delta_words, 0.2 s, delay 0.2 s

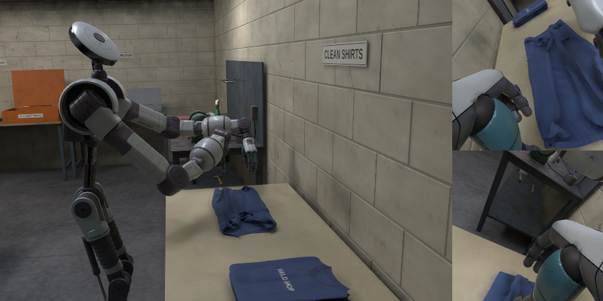R -54 639 2338, -1 100 0, 5 0 100, 52, tips 21 22 153, 30 94 155, 6 95 155. L 115 635 2418, 0 100 -1, -30 1 95, 52, tips 21 -22 153, 30 -94 154, 6 -94 154. Base. Camera 774, -1 22 98, 100 3 0

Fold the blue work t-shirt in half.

R right 2 down 17 away 6 ccw 2 open 1t500500500m500500500 L left 1 down 17 near 4 cw 2 open 1t500500500m500500500 B500500500
